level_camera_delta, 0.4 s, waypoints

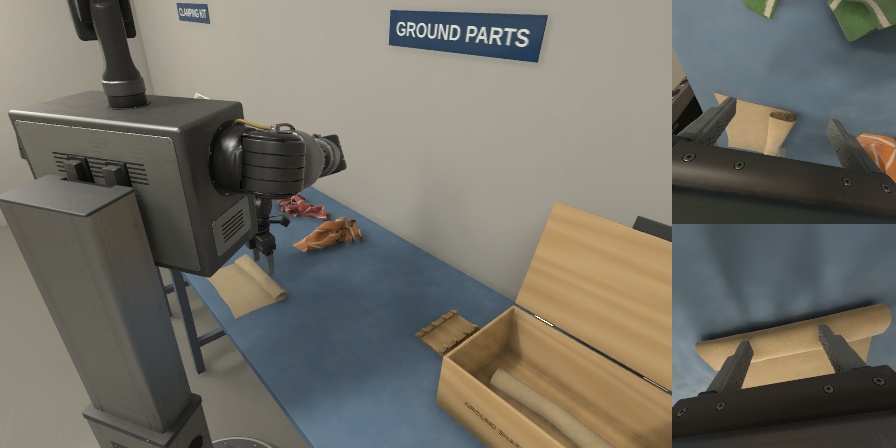R -241 748 1066, 0 100 0, 61 0 -79, 80. L -397 718 1219, 26 91 -33, 79 0 62, 110. Base. Camera 803, -1 49 87, 100 1 0

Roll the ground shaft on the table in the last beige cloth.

R506511504500498500500 L500500500501500500500 B500500500
